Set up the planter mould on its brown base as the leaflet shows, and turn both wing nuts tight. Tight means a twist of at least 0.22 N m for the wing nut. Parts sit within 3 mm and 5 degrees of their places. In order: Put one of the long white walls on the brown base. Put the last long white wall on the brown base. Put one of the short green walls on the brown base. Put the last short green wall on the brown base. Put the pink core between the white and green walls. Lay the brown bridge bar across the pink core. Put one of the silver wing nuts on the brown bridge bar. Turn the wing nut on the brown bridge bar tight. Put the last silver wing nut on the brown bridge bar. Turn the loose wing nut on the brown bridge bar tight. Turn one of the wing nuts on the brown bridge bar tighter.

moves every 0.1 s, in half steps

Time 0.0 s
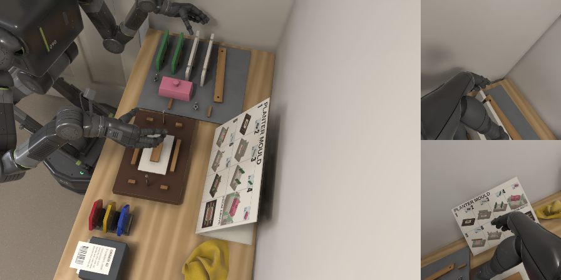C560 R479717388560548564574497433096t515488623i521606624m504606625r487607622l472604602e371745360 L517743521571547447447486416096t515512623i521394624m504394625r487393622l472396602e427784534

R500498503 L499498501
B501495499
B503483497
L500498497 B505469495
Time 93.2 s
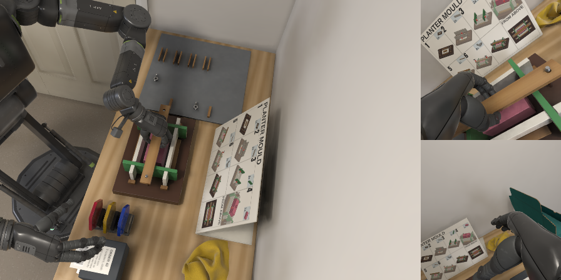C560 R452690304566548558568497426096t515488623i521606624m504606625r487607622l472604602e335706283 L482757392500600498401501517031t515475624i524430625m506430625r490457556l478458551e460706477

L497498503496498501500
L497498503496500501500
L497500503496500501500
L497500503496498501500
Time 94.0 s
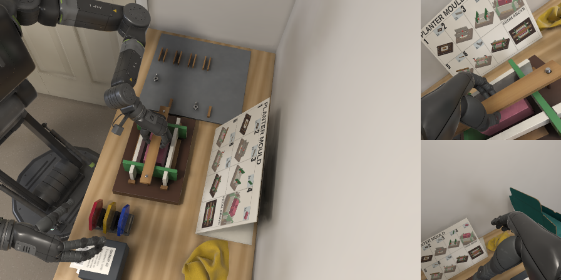C560 R452690304565548558568497426096t515488623i521606624m504606625r487607622l472604602e335706283 L482757392499600493401500516031t514475624i524430625m506429625r490457556l478458551e459707479

hold
hold
L500500503
L500502503t501495499e503494503
L500502503t500498500i500501500m500501500
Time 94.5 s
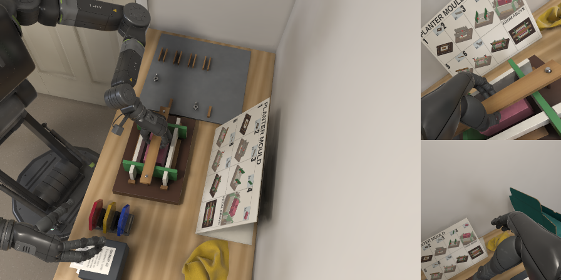C560 R452690304566548558568497426096t515488623i521606624m504606625r487607622l472604602e335706283 L482758392499600492401500516031t515475624i524430625m506430625r490457556l478458551e459706480

Lt500501500i500499500m500499500
Lt500501500i500498500m500498500
L499500501500502500500t500502500i500498500m500498500
Lt500502500i500497500m500497500
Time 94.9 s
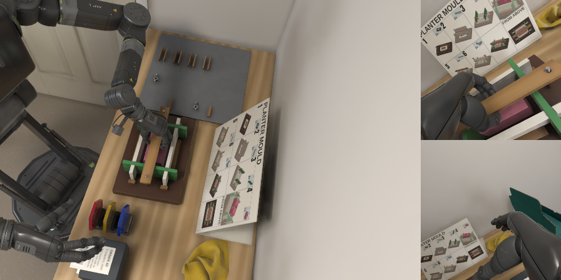C560 R452690304565548558568497426096t515488623i521606624m504606625r487607622l472604602e335706283 L482758392499600493401500516035t514477625i524428625m506428625r490457556l478458551e460706480

Lt500506500i500494500m500494500r500501501l500501501
Lt500507500i500495500m500495500r500501502l500500503
Lr500502506l500501504
Lr500501504l501502506
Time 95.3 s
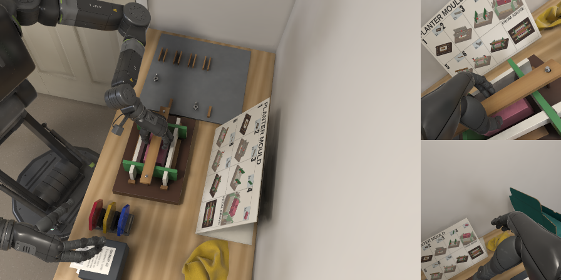C560 R452690304565548558568497426096t515488623i521606624m504606625r487607622l472604602e335706283 L482758392499600492401500517047t514484625i524423625m506422625r490459560l478459554e460706480

Lt501501500r500503504
L500492503r500502503l500500502
L500484503r500501503l500500502
L499470501
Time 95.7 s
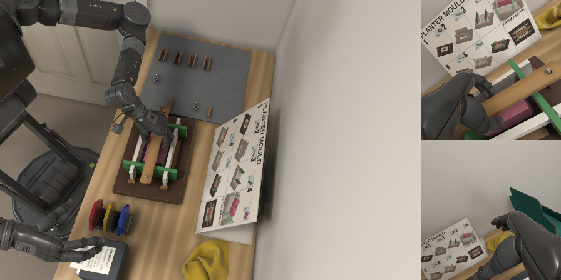C560 R452690304565548558568497426096t515488623i521606624m504606625r487607622l472604602e335706283 L482756392499600492401500517047t515484625i524422625m506422625r490461564l478460558e460705480

L497458503
L497452503r500499501
L499454501r500499501l501501501
L499464501r500499501
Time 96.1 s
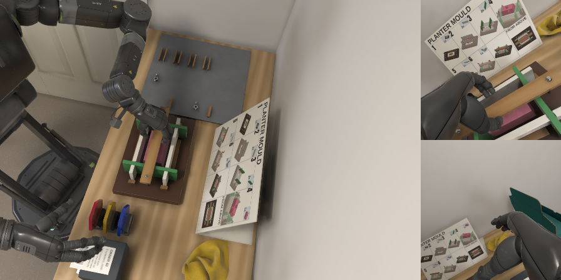C560 R452690304565548558568497426096t515488623i521606624m504606625r487607622l472604602e335706283 L482748392499600492401500517047t515484625i524422625m506422625r490460565l479461560e461702480

L499476501
L499486501
hold
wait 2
Li500498501m500501500
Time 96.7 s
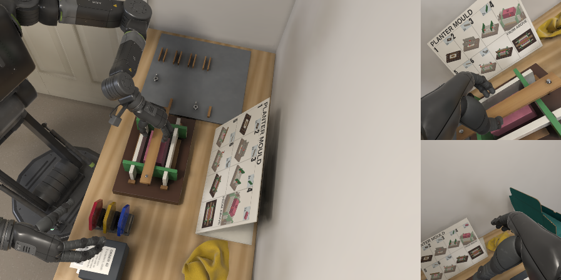C560 R452690304565548558568497426096t515488623i521606624m504606625r487607622l472604602e335706283 L482745392499600492401500517047t515484625i524422625m506422625r490460566l479461560e461701480

Lt500506501i498491502m499509497
Lt500516501i495484501m499526480
Lt500522499i493478498m500531461
Lt500521497i494482497m501522457
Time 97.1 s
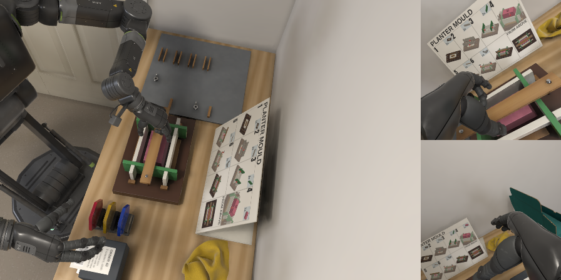C560 R452690304565548558568497426096t515488623i521606624m504606625r487607622l472604602e335706283 L482745392499600492401500517061t515503625i518401626m505453595r490460566l479461560e461701480

Li496489497m501508475
Lm501502491
Lt500502500m500500495
hold
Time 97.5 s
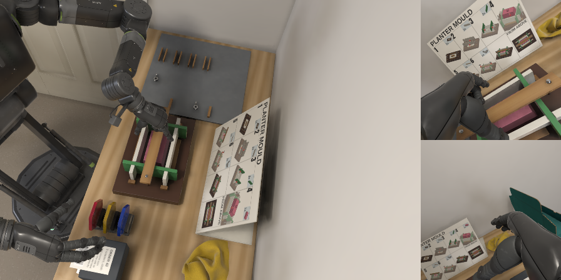C560 R452690304565548558568497426096t515488623i521606624m504606625r487607622l472604602e335706283 L482745392499600492401500517071t515512623i515397625m506456576r490460566l479461560e461701480

hold
hold
L505496511499502499500t500495502i500505501
L512492524499504496500t500490502i500511501
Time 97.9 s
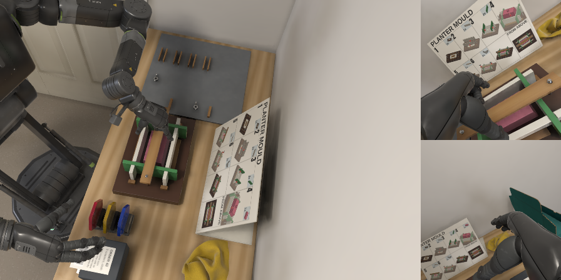C560 R452690304565548558568497426096t515488623i521606624m504606625r487607622l472604602e335706283 L483745393499600492402501517066t515509624i515402626m506456574r490460566l479461560e461701480

L524488546500508492500t500489501i500510500
L536486565500510489500t500488500i500506499e481474573
L548488584500514486500t500490499i500507499e470466591
L557492595502518487500t500490500i500511500e459464599
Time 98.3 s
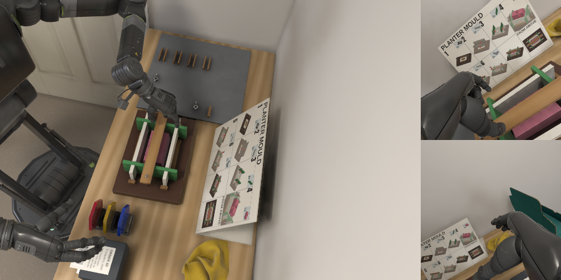C560 R452690304565548558568497426096t515488623i521606624m504606625r487607622l472604602e335706283 L491743406507599492404509525045t515494624i515413625m506456574r490460566l479461560e457697493

L561502599503520489500t500488500i500511500e453466591
L562512598506518492500t500488500i500512500e452468583
L559528595507518496500t500490500i500512500
L557538592506518500500t500491500i500505500
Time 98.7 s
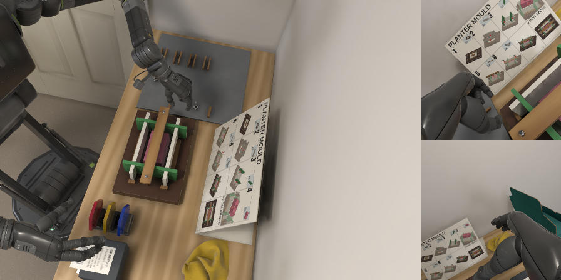C560 R452690304566548558568497426096t515488623i521606624m504606625r487607622l472604602e335706283 L503747426510599496408511538024t515481624i515428626m506456574r490460566l479461560e449691510

L557546589507518504500t500492500i500506500
L554552584507516507500t500499499i500505499l500500499
L550562574505514509500t500500499i500503500
L542570565504512510500t500500499i500501500
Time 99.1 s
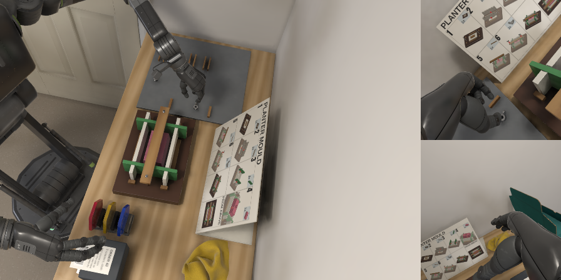C560 R452690304566548558568497426096t515488623i521606624m504606625r487607622l472604602e335706283 L514759442504600499413504548019t515478624i516432625m506456574r490460566l479461559e444689515

L530568546503510509500t500494500i500505499m500500499r500500499
L519562529503506506500t500500501i499500500m500500501r500500501
L507548513i500501500m500500501r500500501
L500530503t500500501i500498500l500500501
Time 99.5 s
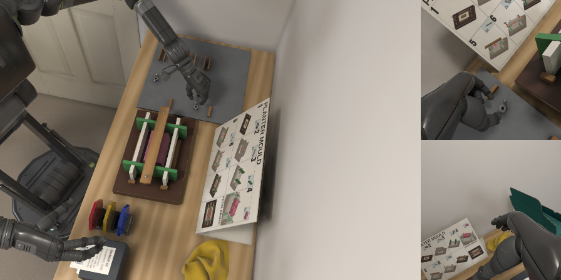C560 R452690304565548558568497426096t515488623i521606624m504606625r487607622l472604602e335706283 L517771447500600500414500552017t515476624i515433625m506457575r490460566l479461559e446692512

L497514500t500498500i500499500
L497504500500500500500
hold
Lm500500499
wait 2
